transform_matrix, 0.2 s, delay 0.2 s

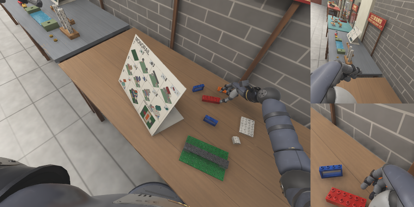R 654 -219 70, 0 51 -86, 100 0 0, 33, tips 15 14 124, 15 80 125, 6 43 75, -10 41 66, -22 39 60. L 421 369 560, 73 -39 -56, -52 -85 -8, 96, tips 15 12 123, 21 -106 124, 4 -106 125, -13 -107 122, -28 -104 102. Base. Head 13 55. Camera 121 16 680, 55 12 -82, 22 -98 0
right matrix: 0.001 1.000 -0.003 0.654 0.863 0.000 0.505 -0.219 0.505 -0.003 -0.863 0.070; gripper: 0.033; thumb: 0.015 0.014 0.124; index: 0.015 0.080 0.125; middle: 0.006 0.043 0.075; ring: -0.010 0.041 0.066; little: -0.022 0.039 0.060
left matrix: 0.442 -0.517 0.733 0.421 -0.348 -0.852 -0.391 0.369 0.827 -0.083 -0.557 0.560; gripper: 0.096; thumb: 0.015 0.012 0.123; index: 0.021 -0.106 0.124; middle: 0.004 -0.106 0.125; ring: -0.013 -0.107 0.122; little: -0.028 -0.104 0.102
base: 0.000 0.000 0.000
head: 0.221 0.966

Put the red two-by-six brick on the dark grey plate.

right matrix: 0.002 1.000 0.001 0.659 0.866 -0.002 0.500 -0.219 0.500 0.000 -0.866 0.067; thumb: 0.015 0.013 0.124; little: -0.021 0.039 0.060
left matrix: 0.441 -0.517 0.733 0.420 -0.348 -0.852 -0.391 0.368 0.827 -0.083 -0.556 0.560
